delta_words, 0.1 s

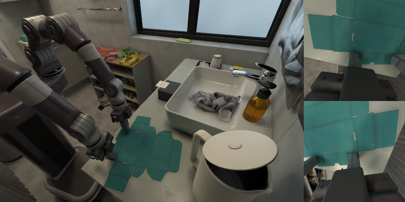R -209 543 306, 14 98 10, -25 14 -96, 0. L -167 543 444, 6 98 -18, -33 -15 -93, 0. Base. Camera 559, -5 64 76, 100 7 0

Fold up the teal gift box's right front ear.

R left 3 down 7 away 7 cw 3 open 1 L right 3 down 6 away 4 tipaway 1 cw 3 B500500500
